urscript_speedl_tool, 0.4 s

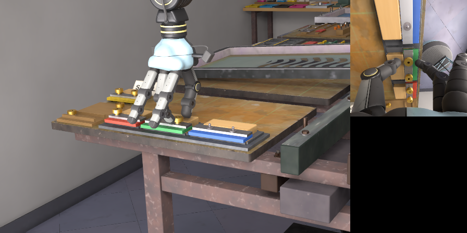R -16 373 1312, -1 100 -2, -62 -2 -78, 36, tips 0 -32 176, 30 120 161, 0 27 178, -30 122 160. Base. Camera 431, -2 28 96, 100 6 0

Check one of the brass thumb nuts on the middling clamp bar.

speedl(in_tool([0.000, 0.001, -0.015, 0.00, 0.00, 0.00]), a=5)
rq_move(203)
set_thumb([0.000, 0.008, -0.001])
set_index([0.000, 0.000, 0.000])
set_middle([0.000, 0.000, 0.000])
set_ring([0.000, 0.002, -0.003])
set_base([0.000, 0.000, 0.000])
